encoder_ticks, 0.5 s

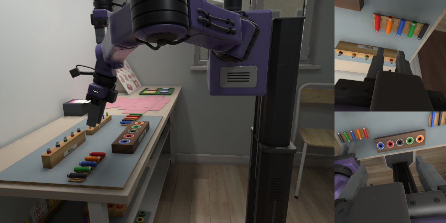R joints 148 -11 42 70 15 -95 72, 486 50 1177, 0 0 -100, 0 -100 0, 94. L joints 111 61 60 124 -84 -79 -92, 485 224 959, 34 1 -94, 1 100 1, 26. Torso joints 777. Base. Camera 158 915 1183, 13 -96 -26, -99 -13 -3
3729,1928,2522,2841,2215,964,2870,94,3315,2745,2736,3459,1097,1147,998,26,777,0,0,2048

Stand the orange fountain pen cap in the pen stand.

3730,1928,2523,2839,2216,962,2871,94,3135,2735,2668,3487,592,1292,1212,26,776,0,0,2048
